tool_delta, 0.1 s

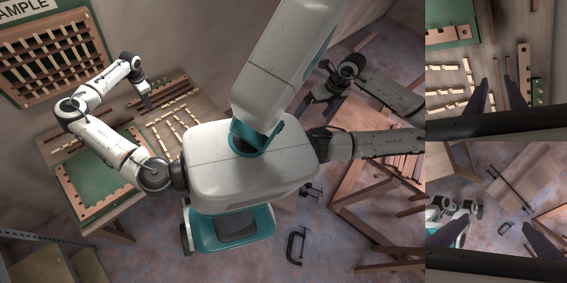R 453 690 512, 0 100 0, 97 0 24, 128. L -239 858 662, 6 100 4, -62 1 78, 39. Base. Camera 1729, 8 87 48, 100 -9 0

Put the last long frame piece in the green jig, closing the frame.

R500500500 L469539503499504500500 B500500500
